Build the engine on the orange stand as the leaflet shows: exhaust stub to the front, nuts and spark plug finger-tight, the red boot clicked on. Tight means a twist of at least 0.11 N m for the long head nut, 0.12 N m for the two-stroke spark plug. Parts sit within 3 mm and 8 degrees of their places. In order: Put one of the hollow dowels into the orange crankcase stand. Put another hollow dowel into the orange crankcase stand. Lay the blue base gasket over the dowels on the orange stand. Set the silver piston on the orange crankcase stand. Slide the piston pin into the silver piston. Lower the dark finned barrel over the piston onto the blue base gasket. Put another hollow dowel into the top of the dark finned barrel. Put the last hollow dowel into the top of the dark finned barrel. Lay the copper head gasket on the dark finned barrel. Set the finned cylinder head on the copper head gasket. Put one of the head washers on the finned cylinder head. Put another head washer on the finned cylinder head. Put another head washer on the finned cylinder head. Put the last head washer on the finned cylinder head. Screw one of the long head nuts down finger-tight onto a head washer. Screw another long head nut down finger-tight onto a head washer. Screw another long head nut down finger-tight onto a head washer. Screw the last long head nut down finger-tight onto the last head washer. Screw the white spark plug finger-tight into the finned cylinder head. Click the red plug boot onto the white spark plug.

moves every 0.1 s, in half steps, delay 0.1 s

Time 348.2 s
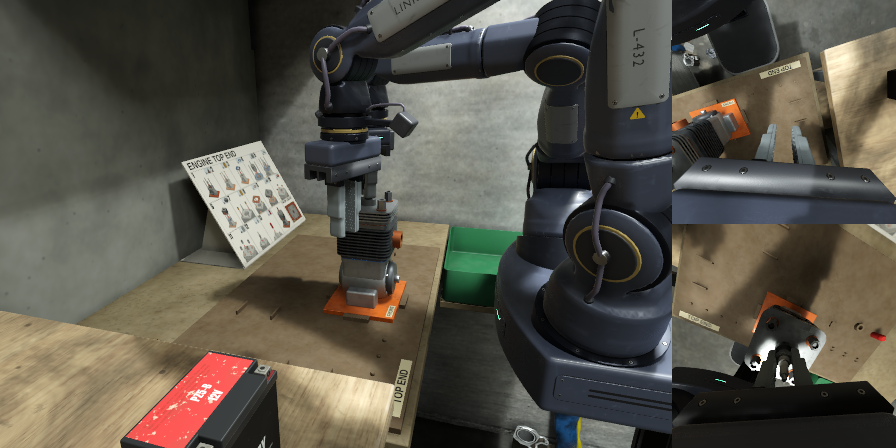C518 R515552452500600500489500599020e578487405 L502550394500600500437500423021e562458354

R503500501500610500511e478544479
R503498501500570500500
hold
hold
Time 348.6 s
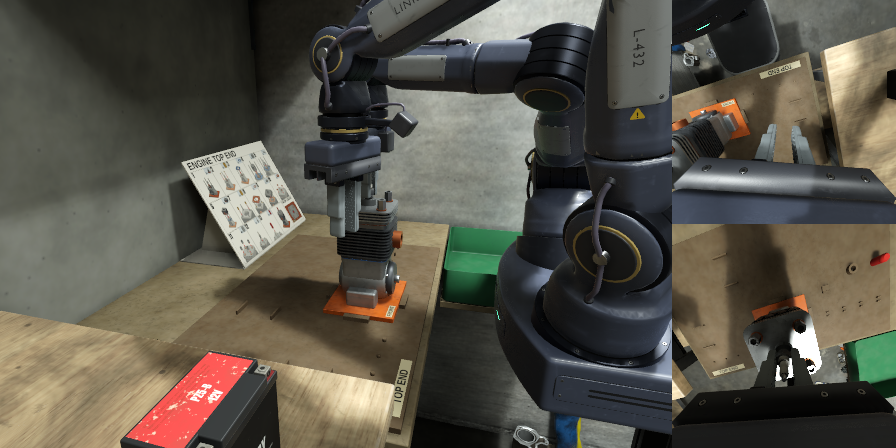C518 R515552452500600500550500587020e574495400 L502550393500600500437500423021e562458354

R502498499500500500500
hold
R503500501
hold
hold
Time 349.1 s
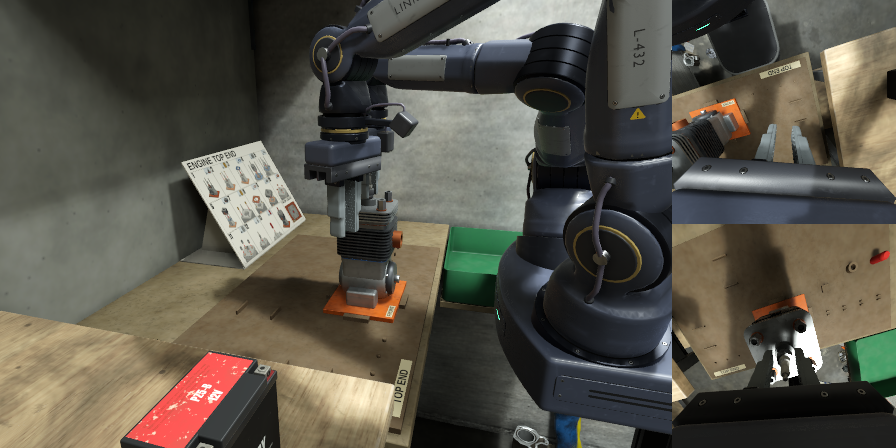C518 R515551452500600500550500586031e574496400 L502550393500600500437500423021e562458354

R503500501500452500500
R503498501500402500500e514464518
R503498501500386500500
R503498501500386500500
